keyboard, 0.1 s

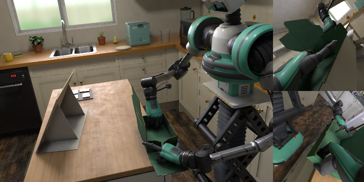R 55 640 1055, -6 97 22, 22 23 -95, 4, tips 16 31 124, 22 50 123, 5 49 123, -10 42 57, -21 41 52. L 55 676 822, -47 80 38, 61 60 -52, 0, tips 113 -54 58, 21 -44 62, 6 -46 61, -18 -145 97, -24 -37 54. Base. Camera 1516, -3 39 92, 100 8 0

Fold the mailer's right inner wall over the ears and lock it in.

R> r3 w1
